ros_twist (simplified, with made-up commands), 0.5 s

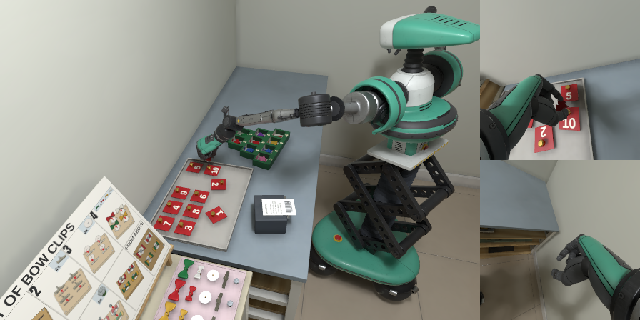R 364 -385 305, 0 0 -100, 100 -1 0, 10, tips 15 29 124, 15 65 126, 6 44 74, -10 40 66, -22 39 59. L 458 673 88, 19 -10 -98, -48 -88 0, 10, tips 15 -29 124, 15 -63 126, 7 -44 71, -10 -40 63, -22 -39 57. Base. Camera -447 1177 928, 61 -46 -64, -60 -80 0

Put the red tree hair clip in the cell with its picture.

right_twist: {linear: {x: 0.000, y: 0.000, z: 0.000}, angular: {x: 0.00, y: 0.00, z: 0.00}}
right_gripper: {position: 0.011}
right_thumb: {thumb_x: 0.000, thumb_y: 0.000, thumb_z: 0.000}
right_index: {index_x: 0.000, index_y: 0.000, index_z: 0.000}
right_middle: {middle_x: 0.000, middle_y: 0.000, middle_z: 0.000}
right_ring: {ring_x: 0.000, ring_y: 0.000, ring_z: 0.000}
right_little: {little_x: 0.000, little_y: 0.000, little_z: 0.000}
left_twist: {linear: {x: -0.003, y: -0.098, z: 0.003}, angular: {x: -0.02, y: -0.03, z: -0.69}}
left_gripper: {position: 0.000}
left_thumb: {thumb_x: 0.000, thumb_y: 0.000, thumb_z: 0.000}
left_index: {index_x: 0.000, index_y: 0.000, index_z: 0.000}
left_middle: {middle_x: 0.000, middle_y: 0.000, middle_z: 0.000}
left_ring: {ring_x: 0.000, ring_y: 0.000, ring_z: 0.000}
left_little: {little_x: 0.000, little_y: 0.000, little_z: 0.000}
cmd_vel: {linear: {x: 0.000, y: 0.000}, angular: {z: 0.000}}
